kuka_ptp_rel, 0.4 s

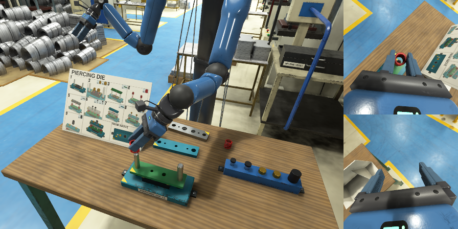R joints 59 9 132 32 -103 152, 404 -530 352, 70 -16 -70, -23 -97 0, 94. L joints 10 17 88 32 -74 133, 653 198 182, 55 -42 -72, -60 -80 0, 31. Torso joints 832. Base. Camera 960 608 650, -63 -52 -57, -65 76 3

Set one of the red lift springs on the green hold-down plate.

R: PTP_REL {A1 -0.03, A2 0.03, A3 -0.09, A4 -0.03, A5 0.04, A6 -0.01}
L: PTP_REL {A1 0.07, A2 -0.30, A3 -1.11, A4 0.24, A5 1.15, A6 -0.83}
L: GRIP(0.0)
